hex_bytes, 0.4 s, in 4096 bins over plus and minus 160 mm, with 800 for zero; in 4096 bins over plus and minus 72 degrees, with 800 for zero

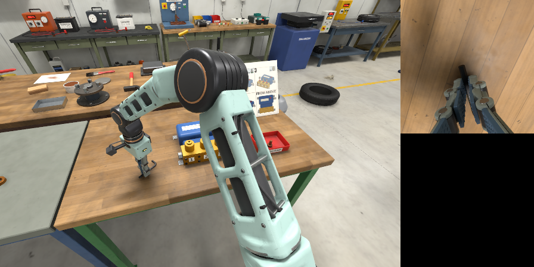R -225 586 447, 0 100 0, -77 0 64, 7. Base. Camera 1485, 0 65 76, 100 0 0

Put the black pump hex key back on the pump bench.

8088088018047F37FDD7B800800800
